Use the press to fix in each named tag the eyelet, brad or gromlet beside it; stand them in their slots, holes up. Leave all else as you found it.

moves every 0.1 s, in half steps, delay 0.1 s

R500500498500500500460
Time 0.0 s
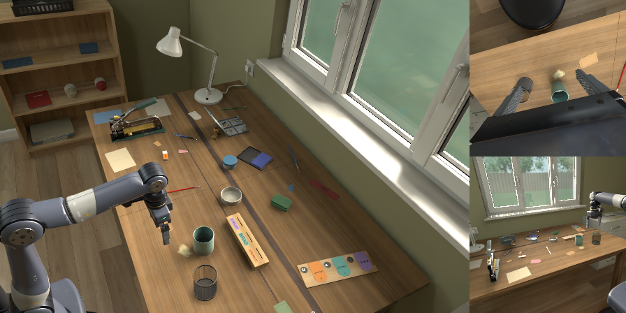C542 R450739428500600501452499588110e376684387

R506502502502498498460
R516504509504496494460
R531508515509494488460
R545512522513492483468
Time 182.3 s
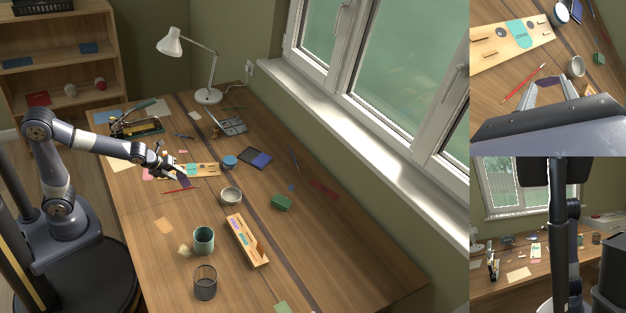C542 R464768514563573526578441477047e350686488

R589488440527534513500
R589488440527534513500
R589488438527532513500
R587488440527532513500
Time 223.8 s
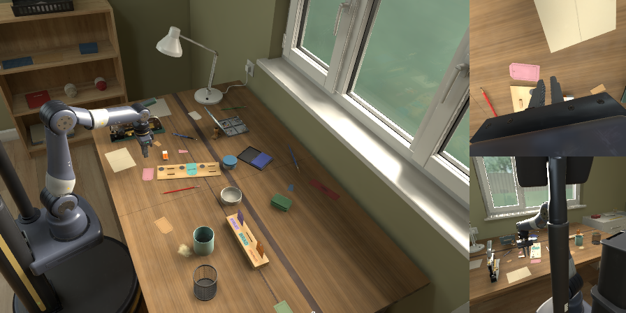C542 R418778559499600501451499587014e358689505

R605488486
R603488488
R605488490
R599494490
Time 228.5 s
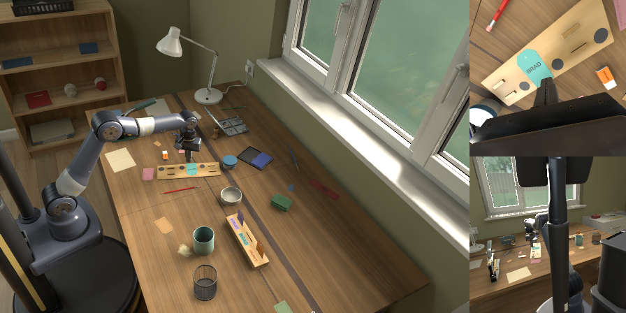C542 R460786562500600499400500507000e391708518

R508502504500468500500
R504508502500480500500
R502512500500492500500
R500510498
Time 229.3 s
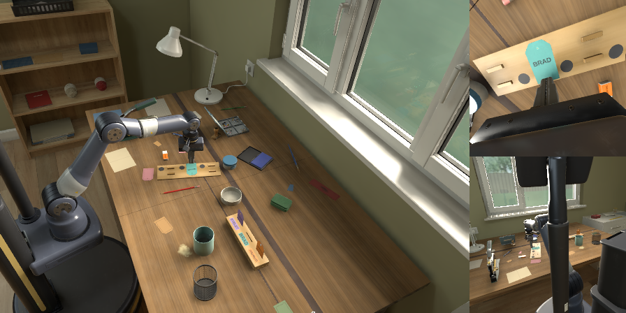C542 R462789563500600499401499486000e392710519

R498498498500500500500
hold
hold
hold
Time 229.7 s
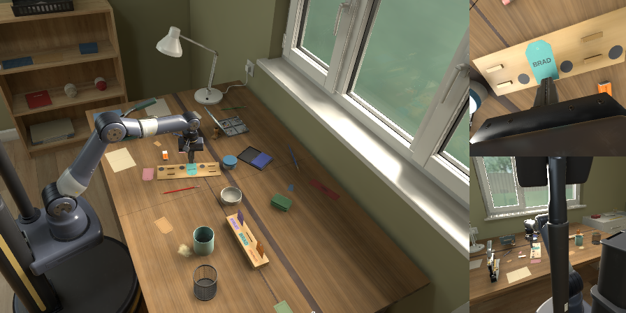C542 R462789563499600500401499485000e392710519

hold
R498498500
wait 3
R498506498
R498510498500502498515
R498508498
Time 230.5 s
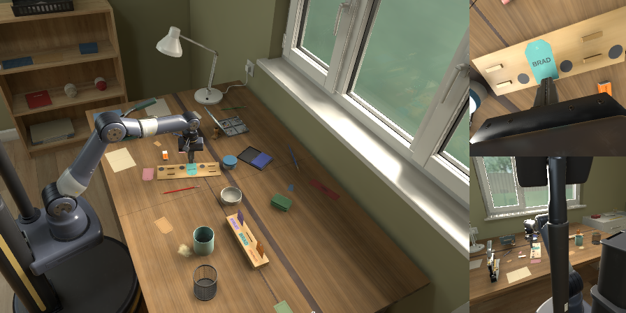C542 R461790563499600500401499485000e392710519

hold
hold
hold
hold
R498480498
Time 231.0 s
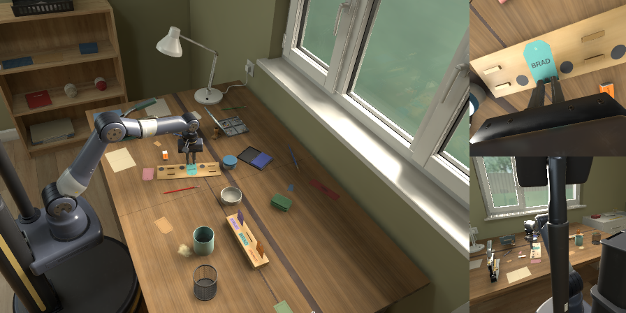C542 R461790563500600500401500486016e392709519

R498466496504498502540
R494474490512496509540
R489492484519496515540
R485504481525494517539
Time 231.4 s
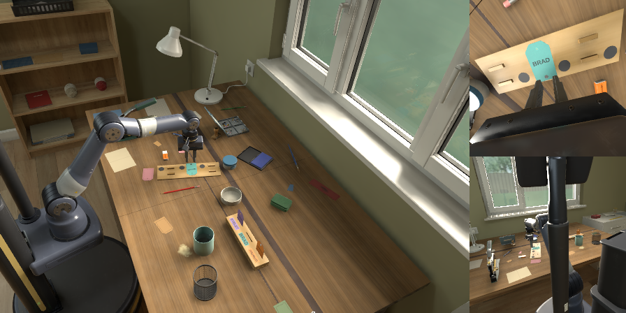C542 R461786561496600505401497484032e392708516

R487506481529494515500
R491504482531496513500
R493502482533498513500
R497500482534500509500
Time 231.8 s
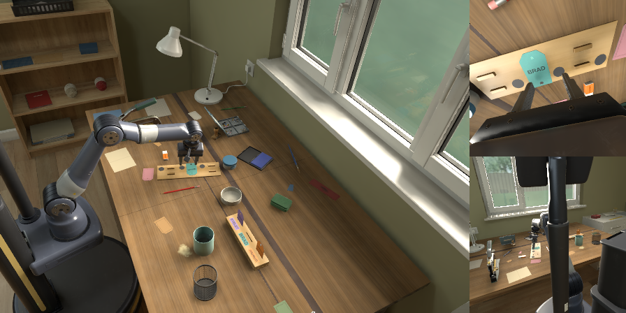C542 R458787557483594529403489479066e394706509

R499498482534502507500
R503496482536504504500
R507496482536504502500
R511494480534506499500
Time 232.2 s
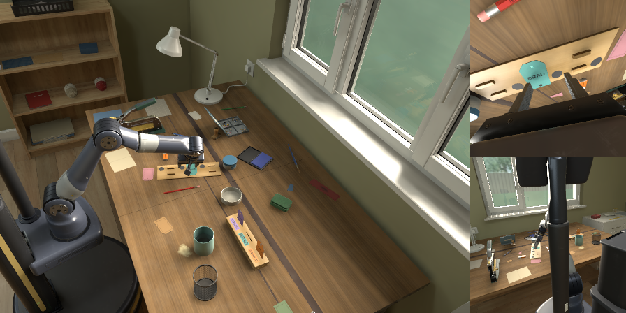C542 R459787554481584550403491478066e395706501

R513494479532508497500
R515492481528510495500
R513492483524508495500
R511494488516506497500
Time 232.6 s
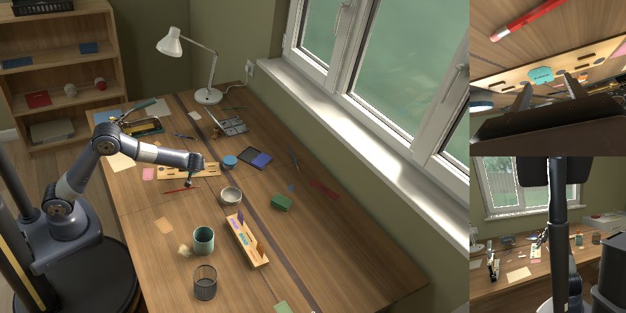C542 R462785549487570571401498483066e396705495

R506496494510504498500
R502498496
R500498496
hold
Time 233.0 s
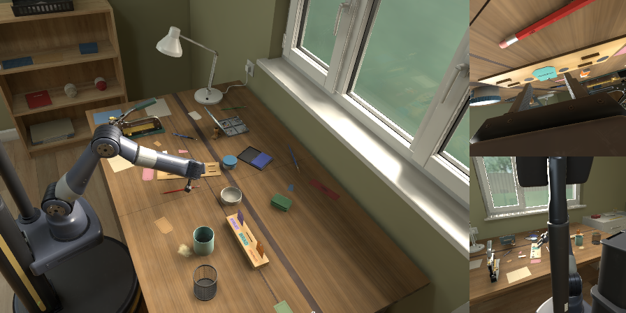C542 R464785548489566574401500485066e396706494

hold
R498498500502500500500
hold
hold
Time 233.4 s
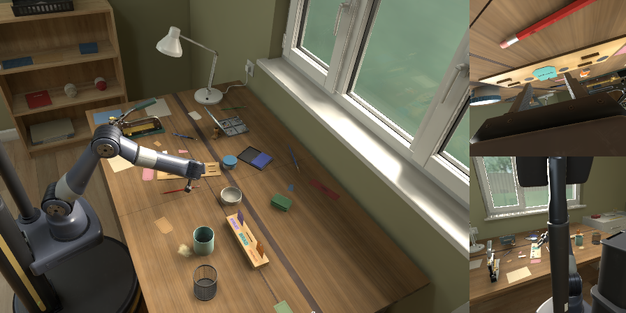C542 R464785548488566574401500485066e396706494

hold
R500512504
R502522506498502500500
R502524506
R500518506
